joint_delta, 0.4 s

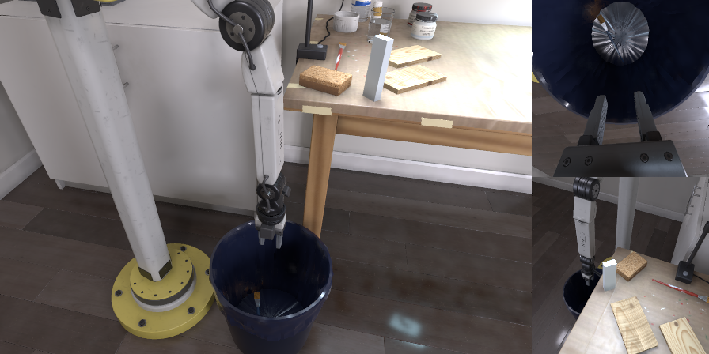R joints -14 126 51 2 3 -91, 385 67 420, 0 0 -100, 97 23 0, 34. Camera 658 -453 1109, -38 68 -63, 87 48 0

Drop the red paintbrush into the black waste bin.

R495460560516480489500
